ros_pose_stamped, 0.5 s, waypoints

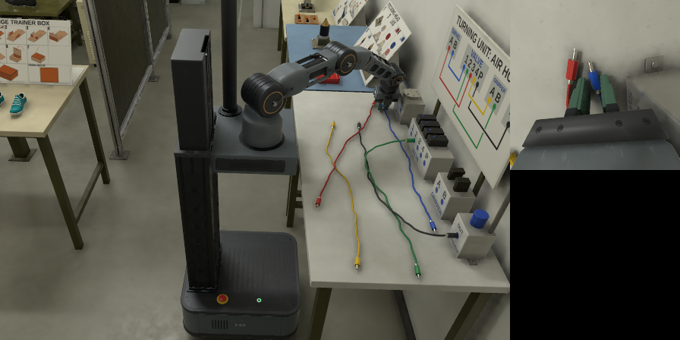R 581 411 870, 5 34 -94, 100 0 5, 20. Base. Camera 38 -1249 1843, 0 77 -63, 100 2 3
pose: {position: {x: 0.5809, y: 0.4106, z: 0.8699}, orientation: {x: -0.693, y: -0.700, z: -0.139, w: 0.102}}
gripper: {position: 0.0202}
base: {forward: 0.0000, left: 0.0000, turn_left: 0.000}

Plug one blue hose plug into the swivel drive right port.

pose: {position: {x: 0.5811, y: 0.4104, z: 0.8701}, orientation: {x: -0.692, y: -0.698, z: -0.145, w: 0.112}}
gripper: {position: 0.0001}
